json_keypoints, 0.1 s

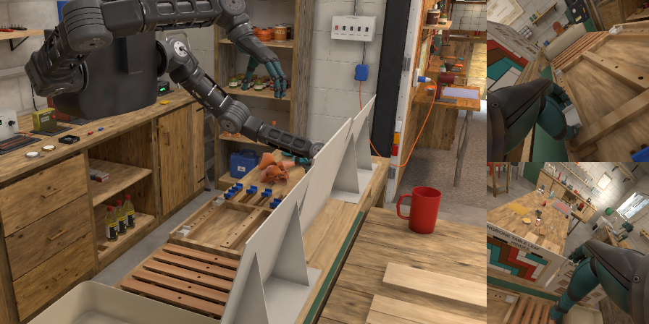R 592 9 590, 0 0 -100, 100 0 0, 96, tips 15 -12 123, 21 106 124, 4 106 125, -13 107 122. L 544 357 79, 2 -10 -100, -18 98 -10, 42, tips 15 -18 124, 24 -74 125, 6 -74 125, -10 -43 56. Base. Camera 1283 -1053 866, -54 76 -35, 81 58 2
{"right": {"points": [592.0, 9.2, 710.3, 534.0, 9.2, 590.3, 650.0, 9.3, 590.2], "thumb": [14.9, -12.0, 123.1], "index": [21.1, 105.6, 124.2], "middle": [3.9, 106.3, 125.3], "ring": [-12.5, 106.7, 121.6]}, "left": {"points": [542.1, 369.2, 198.2, 538.8, 387.7, 75.7, 549.8, 327.2, 81.9], "thumb": [15.2, -17.6, 124.1], "index": [23.8, -74.3, 125.1], "middle": [6.0, -74.4, 125.0], "ring": [-10.1, -43.0, 55.7]}, "base": [0.0, 0.0, 0.000]}

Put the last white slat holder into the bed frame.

{"right": {"points": [592.1, 9.3, 710.3, 534.1, 9.3, 590.3, 650.1, 9.3, 590.3]}, "left": {"points": [542.1, 369.2, 194.2, 540.1, 380.5, 72.5, 548.5, 334.5, 77.1], "thumb": [16.6, -38.1, 120.0], "index": [22.7, -63.6, 123.1], "middle": [6.3, -64.8, 122.3]}, "base": [0.0, -0.1, 0.000]}
